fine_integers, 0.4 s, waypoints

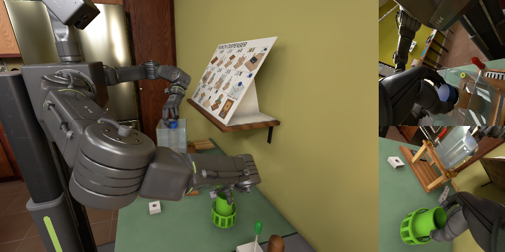R 479 -303 126, 18 9 -98, 0 100 9, 47, tips 12 9 104, 20 69 105, 6 69 105, -8 36 47, -18 35 42. L 372 -24 289, 6 -18 -98, 71 70 -9, 38, tips 14 -12 104, 20 -62 105, 6 -62 105, -9 -36 47, -18 -35 42. Base. Camera 243 -731 549, 26 90 -36, 96 -29 -2
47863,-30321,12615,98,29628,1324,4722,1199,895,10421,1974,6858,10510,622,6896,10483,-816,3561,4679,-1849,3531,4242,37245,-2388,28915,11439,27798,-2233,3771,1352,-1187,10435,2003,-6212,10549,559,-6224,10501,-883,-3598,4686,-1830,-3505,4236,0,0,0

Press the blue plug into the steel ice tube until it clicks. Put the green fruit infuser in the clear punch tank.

47880,-30272,12655,98,29627,1316,3249,1324,2800,10127,1895,6006,10424,590,5889,10283,-824,3530,4701,-1823,3534,4236,37235,-2369,28923,11441,27803,-2226,2310,1407,-2611,10226,1900,-5431,10424,558,-5560,10317,-901,-3622,4679,-1775,-3437,4294,-33,30,-1
